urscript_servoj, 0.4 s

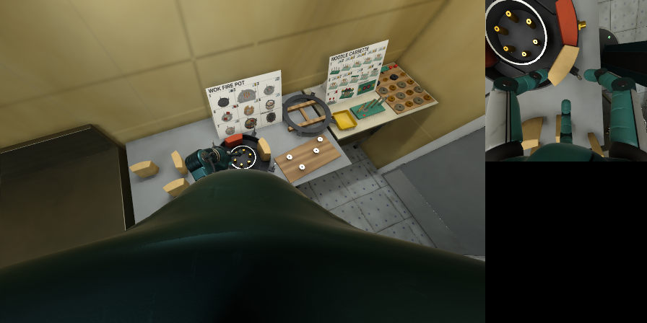R joints -30 -2 115 -38 -91 -142, 374 67 179, -6 -20 -98, -94 35 -2, 67, tips 0 -42 152, 36 21 152, -36 21 152. Torso joints 840. Base. Camera 89 -2 912, 41 -1 -91, -2 -100 0
servoj([-0.5228, -0.0344, 2.0118, -0.6550, -1.5917, -2.4826])
rq_move(140)
set_thumb([0.000, -0.042, 0.152])
set_index([0.036, 0.021, 0.152])
set_middle([-0.036, 0.021, 0.152])
set_torso([0.840])
set_base([0.000, 0.000, 0.0000])

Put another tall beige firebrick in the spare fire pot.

servoj([-0.6457, 0.1267, 1.8250, -0.6161, -1.5703, -2.4001])
rq_move(137)
set_index([0.037, 0.021, 0.152])
set_middle([-0.037, 0.021, 0.152])
set_base([0.000, 0.000, -0.0004])
